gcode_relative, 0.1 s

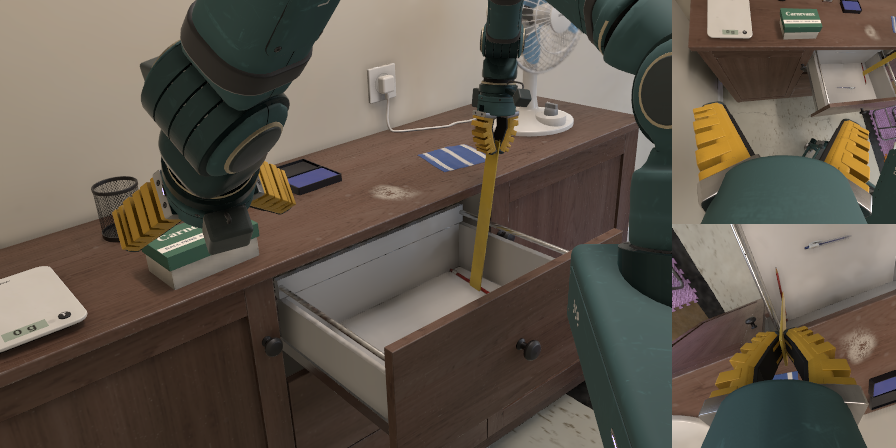R 234 -745 296, 8 14 -99, 81 56 15, 1. L 519 10 499, 36 -65 -67, -86 -51 3, 87. Camera 308 532 734, 17 -89 -42, -99 -15 -8

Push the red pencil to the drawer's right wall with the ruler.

T1 G91 G1 X0.1 Y0.5 Z0.6 A-0.8 B1.5 C0.0 S0.3
T2 G91 G1 X0.0 Y0.0 Z0.0 A0.0 B0.0 C0.0 S87.0
